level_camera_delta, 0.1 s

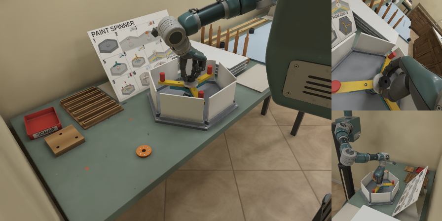R 74 425 778, -1 100 -1, 76 1 65, 33, tips 15 22 124, 24 68 125, 6 71 125, -10 41 66, -22 39 59. Base. Camera 529, -3 60 80, 100 5 0

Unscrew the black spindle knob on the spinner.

R500500500501452501479t502519496i499492498m500491498r500500497l501500497 B500500500
